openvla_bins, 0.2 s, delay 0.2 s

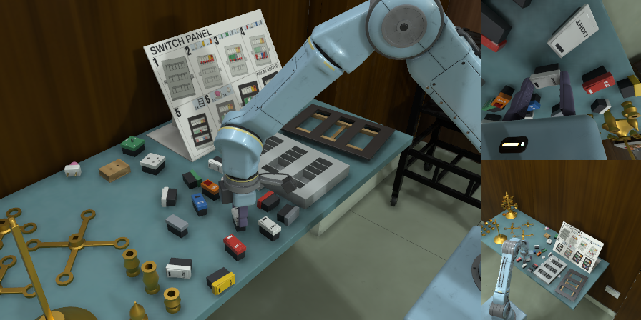R 4 119 919, 1 83 56, 25 54 -80, 43. Camera 1475, 0 -82 -57

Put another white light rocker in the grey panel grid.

130 108 130 128 119 122 116
